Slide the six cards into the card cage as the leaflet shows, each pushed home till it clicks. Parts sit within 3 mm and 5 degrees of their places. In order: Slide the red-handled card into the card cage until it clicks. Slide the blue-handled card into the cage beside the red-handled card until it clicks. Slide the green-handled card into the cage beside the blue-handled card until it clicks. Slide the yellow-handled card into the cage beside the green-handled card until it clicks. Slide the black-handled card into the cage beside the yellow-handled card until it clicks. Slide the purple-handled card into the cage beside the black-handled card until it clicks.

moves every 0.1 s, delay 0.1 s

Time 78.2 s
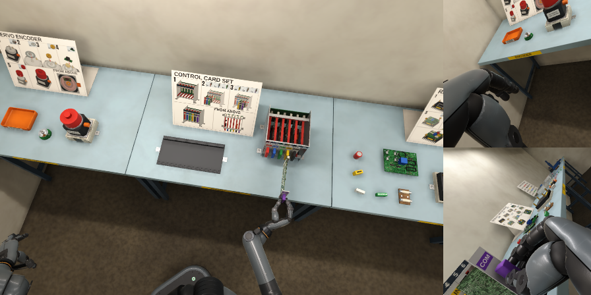C568 R571812316519495598598494481005t516533623i524555624m506555624r487554621e549778198 L323782265500600500554500416096t517513622i529394623m506393625r482393621e325760158

R528499495e488510489
R520499497e489510493
R513500498e492508496
R508500498e493507497
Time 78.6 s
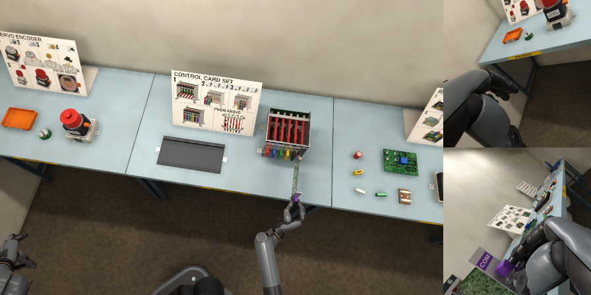C568 R582812315519495598598494480005t516533623i524555624m506555624r487554621e545781194 L323782265500600500554500416096t517513622i529394623m506393625r482393621e325760158

Re493508497
R501499500
hold
R500499500501500500500
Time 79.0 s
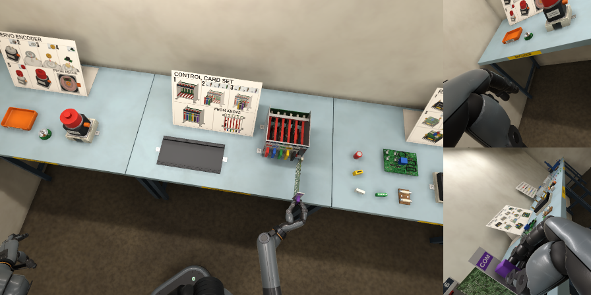C568 R584812314519495598598494480005t516533623i524555624m506555624r487554621e543784192 L323782265500600500554500416096t517513622i529394623m506393625r482393621e325760158

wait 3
R499500499
R498499499t510548470
hold
hold
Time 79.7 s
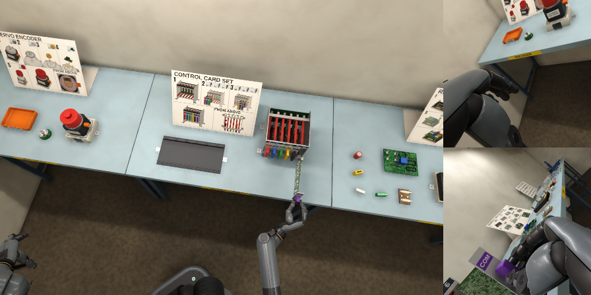C568 R583812314519495598598494480005t516533623i524555624m506555624r487554621e543784192 L323782265500600500554500416096t517513622i529394623m506393625r482393621e325760158

hold
R502500506e495509503
R503500513501499500500e492516506
R504500517500499501500e497513511
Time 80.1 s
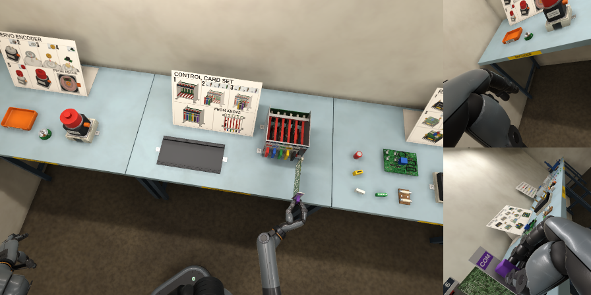C568 R584812315519495598598494480005t517533623i524555624m506554624r487554620e542785193 L323782265500600500554500416096t517513622i529394623m506393625r482393621e325760158

R504500519500499501500
R503500518
R503499516
R503499513
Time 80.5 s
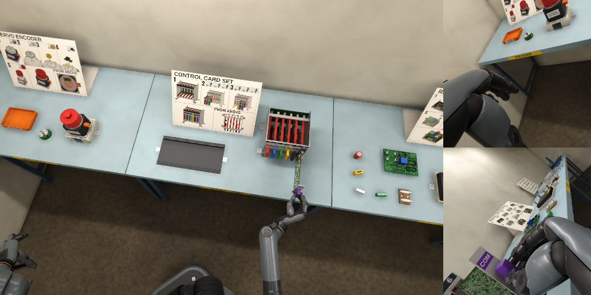C568 R585812323518495598598495482005t517533623i524555624m506554624r487554620e542789198 L323782265500600500554500416096t517513622i529394623m506393625r482393621e325760158

R502499512
R501499507
hold
hold
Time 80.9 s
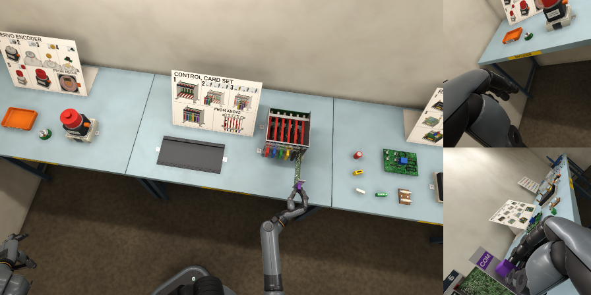C568 R586812328518495598598495482005t517533623i524555624m506554624r487554620e543791203 L323782265500600500554500416096t517513622i529394623m506393625r482393621e325760158

hold
R501500509
R503500520500500499500
R505500532
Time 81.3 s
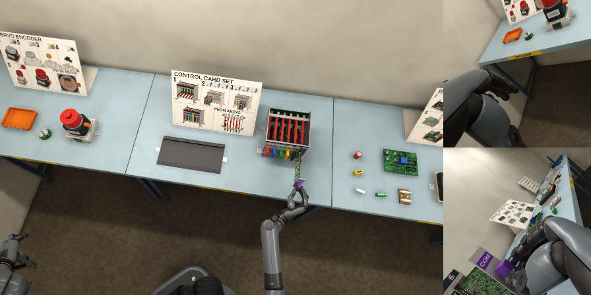C568 R587812331518495598598495482005t517533623i524555624m506554624r487554620e544791204 L323782265500600500554500416096t517513622i529394623m506393625r482393621e325760158

R506500539
R506500543
R507500544
R506499542e503502541
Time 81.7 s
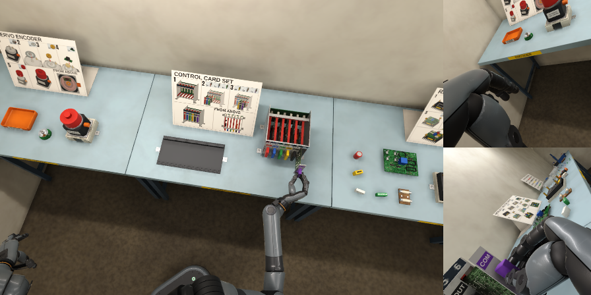C568 R590812348518495598598494482005t517533623i524555624m506554624r487554620e545795219 L323782265500600500554500416096t517513622i529394623m506393625r482393621e325760158

R506499537
R505500528
R503500519
R502499514
